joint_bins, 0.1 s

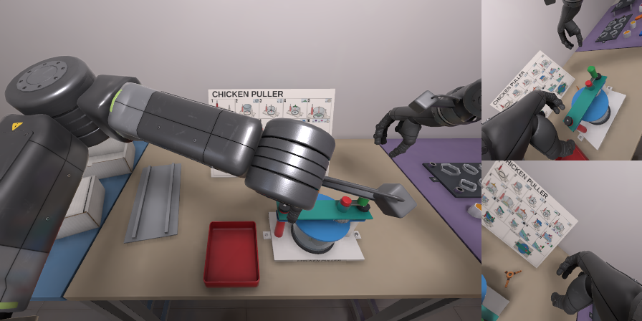R joints 83 65 -62 102 -106 76 -154, 519 -325 243, 5 1 -100, 98 17 5, 34, tips 15 22 124, 24 71 125, 7 72 126, -10 40 66, -21 39 59. L joints 107 10 -85 122 67 -89 93, 337 -84 231, 6 -3 -100, -94 35 -6, 60, tips 15 -9 124, 24 -84 125, 6 -84 125, -10 -40 66, -22 -39 59. Torso joints 331. Base. Camera 85 5 551, 75 6 -66, 8 -100 0

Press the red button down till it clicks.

128 128 128 128 128 128 128 90 128 128 128 128 128 128 128 128 128 128 128 128 128 128 128 128 130 128 130 128 127 129 160 128 128 128 128 128 128 128 128 128 128 128 128 128 128 128 128 128 128 128
